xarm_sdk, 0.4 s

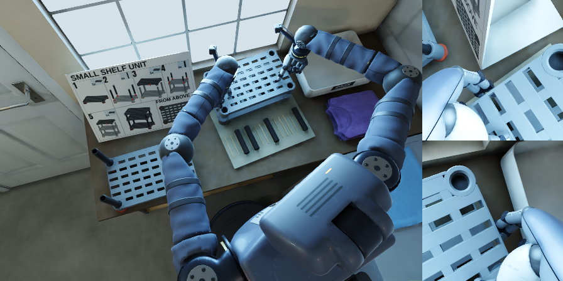R 530 -387 1003, -19 51 -84, 31 -78 -54, 59, tips 15 10 124, 24 86 125, 6 83 125, -10 40 66, -22 40 59. L 565 -129 1004, -7 -47 -88, -12 -87 48, 50, tips 15 -17 124, 24 -84 125, 6 -82 125, -10 -41 58, -21 -41 52. Base. Camera 135 170 1976, 29 -17 -94, -51 -86 0
right.set_servo_cartesian([529.5, -386.8, 1002.5, -147.1, -0.7, 21.4])
right.set_gripper_position(527)
right.move_thumb(15.1, 10.4, 124.3)
right.move_index(23.7, 86.4, 125.2)
right.move_middle(6.3, 83.2, 125.2)
right.move_ring(-10.0, 40.0, 65.8)
right.move_little(-21.7, 39.5, 59.0)
left.set_servo_cartesian([564.6, -129.2, 1004.4, 151.5, 0.0, -8.0])
left.set_gripper_position(446)
left.move_thumb(14.8, -17.4, 124.0)
left.move_index(23.8, -84.1, 125.4)
left.move_middle(5.9, -81.6, 124.9)
left.move_ring(-9.8, -40.9, 57.8)
left.move_little(-21.5, -40.8, 51.9)
base.move(0.0, 0.0, 0.0)

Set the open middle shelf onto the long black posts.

right.set_servo_cartesian([529.6, -384.8, 1007.3, -147.1, -0.8, 21.7])
right.set_gripper_position(486)
right.move_thumb(15.3, 10.5, 124.3)
right.move_index(23.8, 77.9, 125.2)
right.move_ring(-10.1, 40.0, 65.9)
right.move_little(-21.5, 39.5, 59.0)
left.set_servo_cartesian([563.5, -130.5, 1008.3, 152.0, 0.0, -8.2])
left.set_gripper_position(323)
left.move_thumb(15.3, -18.9, 124.0)
left.move_index(23.7, -79.4, 125.4)
left.move_middle(5.9, -78.8, 124.9)
left.move_ring(-9.8, -41.5, 56.5)
left.move_little(-21.2, -41.2, 51.4)
